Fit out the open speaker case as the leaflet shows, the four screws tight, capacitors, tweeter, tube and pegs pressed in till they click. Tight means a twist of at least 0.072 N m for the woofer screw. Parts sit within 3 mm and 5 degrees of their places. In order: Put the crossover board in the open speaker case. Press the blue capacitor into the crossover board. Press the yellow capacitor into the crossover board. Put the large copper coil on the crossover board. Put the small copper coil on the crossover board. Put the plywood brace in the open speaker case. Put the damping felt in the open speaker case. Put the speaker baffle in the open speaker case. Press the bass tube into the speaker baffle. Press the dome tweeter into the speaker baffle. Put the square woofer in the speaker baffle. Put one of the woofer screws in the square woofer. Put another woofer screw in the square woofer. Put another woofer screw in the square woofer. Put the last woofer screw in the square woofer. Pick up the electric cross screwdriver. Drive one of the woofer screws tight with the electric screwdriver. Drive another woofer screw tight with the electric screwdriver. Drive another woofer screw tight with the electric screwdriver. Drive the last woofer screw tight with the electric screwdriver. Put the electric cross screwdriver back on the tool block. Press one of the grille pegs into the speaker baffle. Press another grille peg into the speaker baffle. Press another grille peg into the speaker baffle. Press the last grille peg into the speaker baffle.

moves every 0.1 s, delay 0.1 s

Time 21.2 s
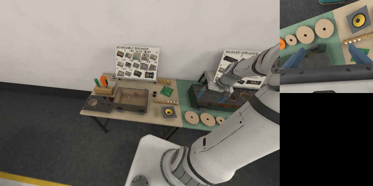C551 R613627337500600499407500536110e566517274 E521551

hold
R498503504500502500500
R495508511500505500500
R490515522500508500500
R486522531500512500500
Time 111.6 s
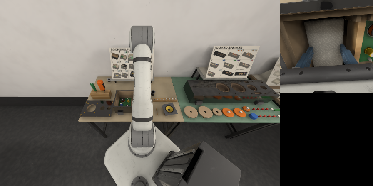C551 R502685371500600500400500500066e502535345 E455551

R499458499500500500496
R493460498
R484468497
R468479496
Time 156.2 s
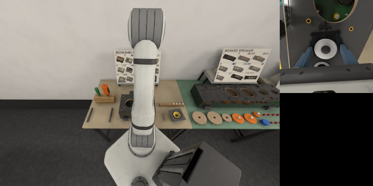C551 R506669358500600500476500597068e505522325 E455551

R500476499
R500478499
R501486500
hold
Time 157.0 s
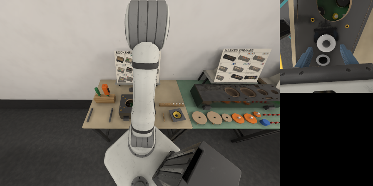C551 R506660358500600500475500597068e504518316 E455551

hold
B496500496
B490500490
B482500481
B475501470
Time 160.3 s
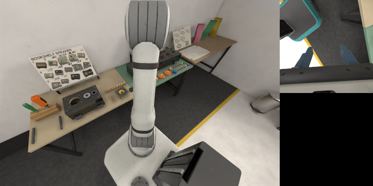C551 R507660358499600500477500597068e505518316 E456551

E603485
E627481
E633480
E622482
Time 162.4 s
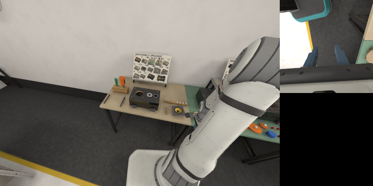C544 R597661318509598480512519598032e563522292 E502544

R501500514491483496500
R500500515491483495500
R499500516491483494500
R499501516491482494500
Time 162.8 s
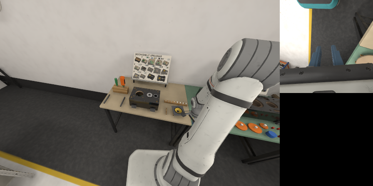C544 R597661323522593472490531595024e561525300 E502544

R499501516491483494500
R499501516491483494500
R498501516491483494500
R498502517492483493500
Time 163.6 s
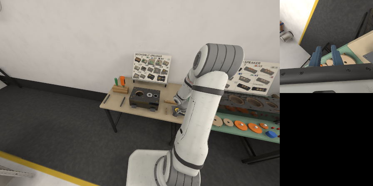C544 R596662337553579469458557571024e554532316 E502544

R496503517492484491500
R495503517492484491500
R494503516493483491500
R494503516493483491500
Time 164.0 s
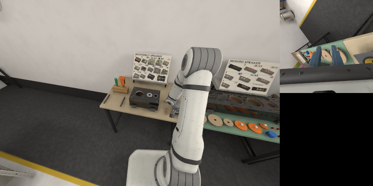C544 R594663344569568475451569553024e549537324 E502544

R494504515493483491500
R493505516493483491500
R492505515494483491500
R492505515494483491500
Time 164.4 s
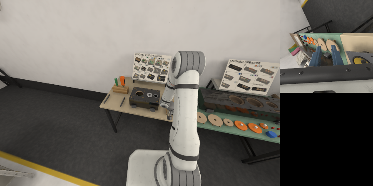C544 R591665350581557486450580534024e542542331 E502544

R492505514494483491500
R491507514494482492500
R490507513495482492500
R490508513495482492500
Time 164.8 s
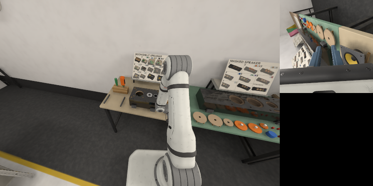C544 R588668356589546503454587515024e537548337 E502544

R489509513495482492500
R489510512495482492500
R488510511495482493500
R488512510496481493500
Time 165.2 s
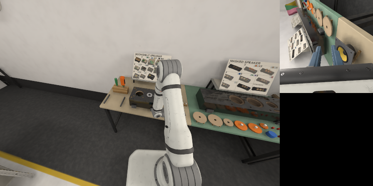C544 R583672361589537525463593496024e531556343 E502544

R488514510496481494500
R489517510497480495500
R489518510497480496500
R490522508498480498500
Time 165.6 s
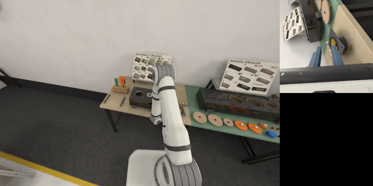C544 R579678365583533545471594484024e529566349 E502544

R491525509499481499500
R495527508500483501500
R498525507500486502500
R499515503501492502500
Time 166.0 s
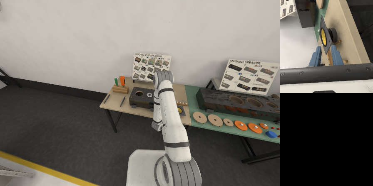C544 R576688368570534563475594477024e534578355 E502544

hold
R500500500500499500500
hold
R501500500
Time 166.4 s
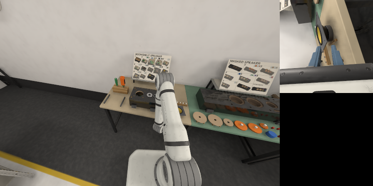C544 R576690368568534565475594477024e535580355 E502544

R503501501
R509502503
R515504505
R516505507
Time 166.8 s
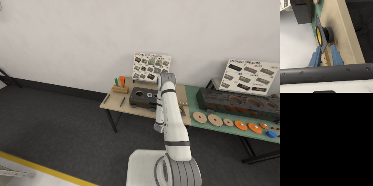C544 R579691369568534565475594477024e540580356 E502544

R515505509500501500500
R513505510
R512505510
R511505510
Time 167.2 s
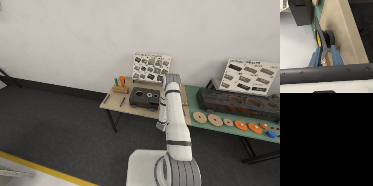C544 R585693374569534564475594477024e546582356 E502544

R508503508
R504502504
hold
hold
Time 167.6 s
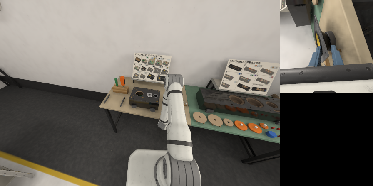C544 R587694375569534564475594477024e549582356 E502544

R500499500500500500476
hold
hold
hold
hold
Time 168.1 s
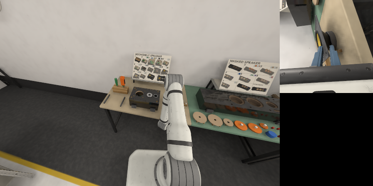C544 R587693376569533564476595478013e549582356 E502544

hold
hold
hold
R499495498501499499500
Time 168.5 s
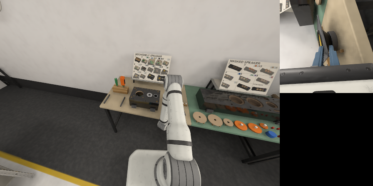C544 R587692376570530565478596480012e548584357 E502544

R499484499505499495500
R497475498508500491500
R494472498508501491500
R487462498507500493500
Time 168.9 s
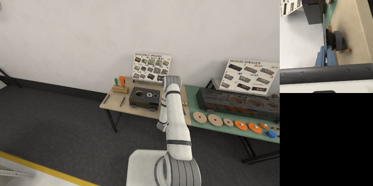C544 R586684375572514568490599490004e545585357 E502544

R478458497
R466459498501501499500
R455462500501502499500
R448467504502503499500
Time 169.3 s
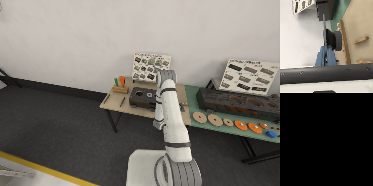C544 R574669374574512567491599492004e529570351 E502544

R447471507502503499500
R446475510502503499500
R445478513501502499500
R445480516501502498500
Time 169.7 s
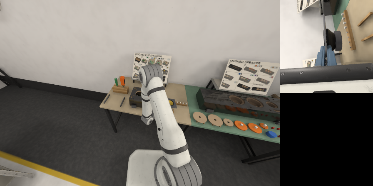C544 R553659378577512563491599493004e509559339 E502544

R446482519501502498500
R446484522502502499500
R446485524501502499500
R447486526501502499500
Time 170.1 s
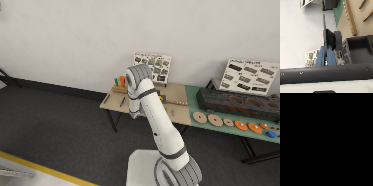C544 R531653386579512560491599493004e497556331 E502544

R449488527501502499500
R450490529502502499500
R451492531501502498500
R452495534501502498500
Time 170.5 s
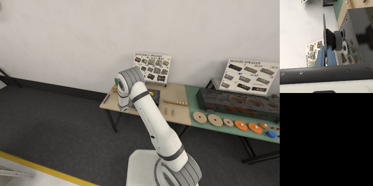C544 R511650398581512557491599493004e489560329 E502544

R454498535501502499500
R457503536501502499500
R461509534501502499500
R473515525
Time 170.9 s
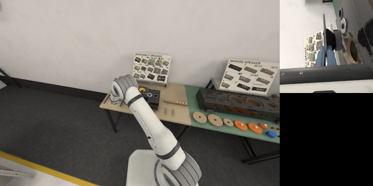C544 R493651412584512553490599493004e482574333 E502544

R485517515
R495511506501500498500
hold
hold
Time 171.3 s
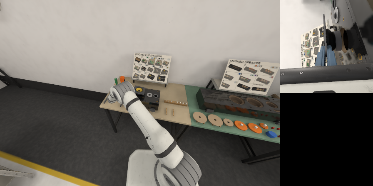C544 R489657416584511553491599494004e480582335 E502544

hold
R501498499502500498500
hold
R501502501
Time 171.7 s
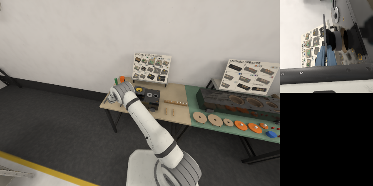C544 R489657416584510553491599494004e480582335 E502544

R502509504501499499500
R502518505
R502522504
R501520501501500498500
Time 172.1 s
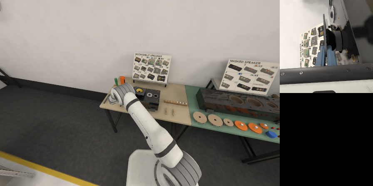C544 R490663418584511554491599494004e479587337 E502544

R501516500
R500510499
hold
R500499499
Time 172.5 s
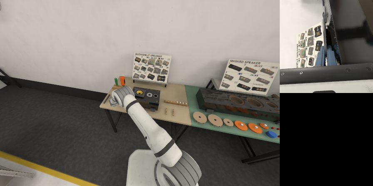C544 R490669418584510554492600495004e479592338 E502544

hold
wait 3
R500497499
hold
hold
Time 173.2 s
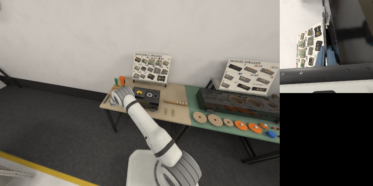C544 R490668418584510554492599495004e479592338 E502544

hold
R500498499
R500498499500500500514
R499496499500500501500
R499493499
R495497496499500501500
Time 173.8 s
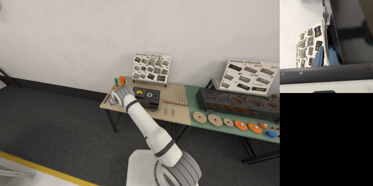C544 R489667418584511554490599494018e478590338 E502544

R492498494498500502500
R491499493497500505500
R492500494496500507504
R493500496493500511500
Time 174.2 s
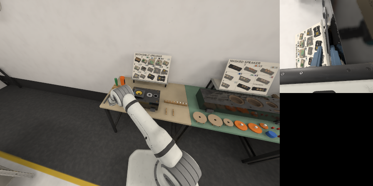C544 R487667416583516553486599491018e478587336 E502544

R495499497490500515500
R498499498489500517500
R499500498489500517500
R499500499489500517500
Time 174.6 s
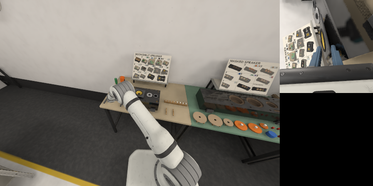C544 R485667415577539550467592479023e481576334 E502544

R499500500489500517500
R500500500489500517500
R500501499489500517500
R499500499491500515500
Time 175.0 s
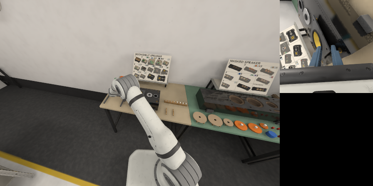C544 R485668415565563542447577466023e488567334 E502544

R498498499493500512500
R498496499494500509500
R498496498496499507500
R499496499498500504500
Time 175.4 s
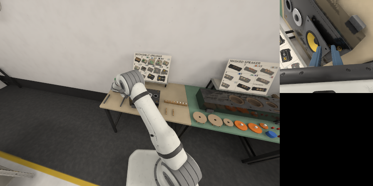C544 R484667414554577535435564459023e492562333 E502544

hold
R500499500
hold
hold
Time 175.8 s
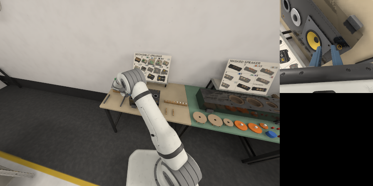C544 R484667414552578534434562458022e493562333 E502544

hold
hold
R501501500
hold
hold
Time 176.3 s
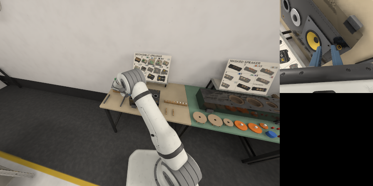C544 R484667414552578534434562458022e493562333 E502544

hold
R502492496500500500497
R505485492499499501500
R510483487495496502500
R516487485489493504500
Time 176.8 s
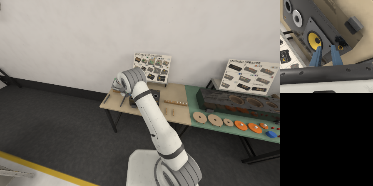C544 R485663412551579534434561457019e495557331 E502544

R523491483485492505500
R528492480484491506500
R534494477484491507500
R539495475484491508500
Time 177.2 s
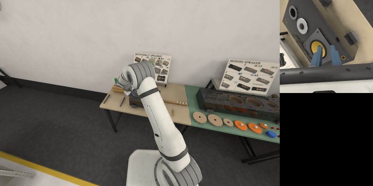C544 R495660405542588523436546438019e505547328 E502544

R544496473485492508500
R547497471487493509500
R548499471488494510500
R549500472490494511500
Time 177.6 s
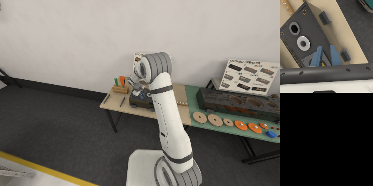C544 R512659394529595509439525425019e520538323 E502544

R549501473492494512500
R548501473494494512500
R547502474497494513500
R544503477499494513500
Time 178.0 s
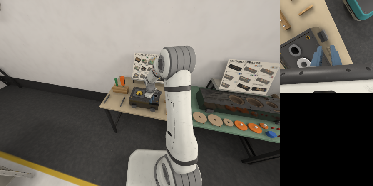C544 R532659383512599500443507418019e534532318 E502544

R535504482500496509500
R525504487499498505500
R512504493
hold
